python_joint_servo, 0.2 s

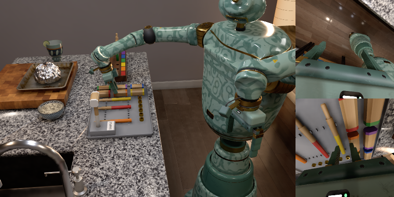R joints 83 52 -88 69 133 -118 75, 484 -400 64, -28 5 -96, -30 -95 4, 30. L joints 18 135 -13 127 152 -81 42, 297 402 273, 0 0 -100, 0 -100 0, 110. Torso joints 387. Base. Camera 776 963 837, -28 -81 -52, -94 34 -2
right.servo_j([1.452, 0.902, -1.531, 1.205, 2.322, -2.055, 1.303])
right.gripper.move(0.030)
left.servo_j([0.312, 2.355, -0.234, 2.216, 2.656, -1.419, 0.728])
left.gripper.move(0.110)
torso.move(0.387)
base.move(0.000, 0.000, 0.000)

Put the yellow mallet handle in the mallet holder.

right.servo_j([1.441, 0.844, -1.538, 1.134, 2.391, -2.094, 1.283])
left.servo_j([0.314, 2.355, -0.235, 2.217, 2.657, -1.419, 0.728])
